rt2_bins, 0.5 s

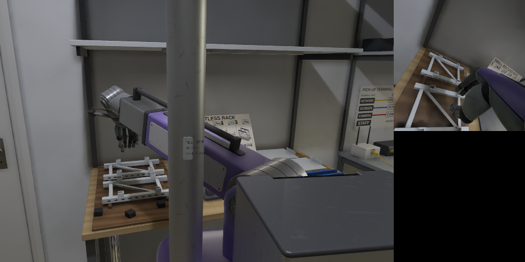R 621 347 216, 0 0 -100, 97 -24 0, 27, tips 15 27 122, 21 68 123, 4 69 123, -12 69 120, -28 71 108. Base. Camera -423 207 544, 96 -13 -25, -13 -99 1

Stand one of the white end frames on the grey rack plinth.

0 136 103 41 128 127 111 181 128 128 128 128 128 128 128 128 128 128 128 128 128 128 128 128 128 128
